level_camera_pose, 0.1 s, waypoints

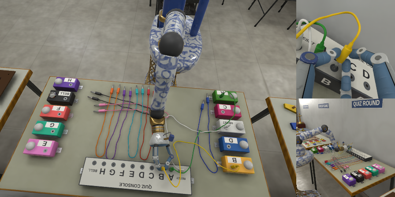R 82 754 80, 7 15 -99, -100 0 -7, 14, tips 0 -18 146, 12 8 145, -11 8 145. Base. Camera 844, 3 87 49, 100 -3 0
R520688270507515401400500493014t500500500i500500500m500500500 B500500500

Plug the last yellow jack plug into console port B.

R520689270506516401400499493000t500515492i484489489m515488490
